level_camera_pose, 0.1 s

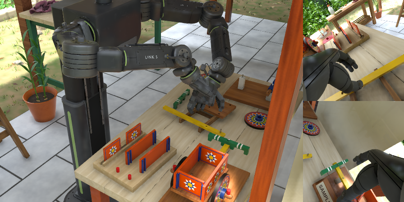R 172 620 939, 0 100 1, 99 0 -15, 81, tips 13 -11 103, 20 89 104, 5 90 105, -9 33 56, -18 32 50. L 172 783 1172, -19 97 17, 66 0 75, 29, tips 12 -19 104, 20 -60 105, 5 -60 105, -9 -34 55, -18 -33 50. Base. Camera 872, 0 54 84, 100 0 0
R543655485500600501599500485081t500500500i500500500m500500500r500500500l500500500 L543696543481597517566500575029t500500500i500500500m500500500r500500500l500500500 B500500500

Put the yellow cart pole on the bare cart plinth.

Rl501500500 L542698543481597517566500575028i500501500l499500500
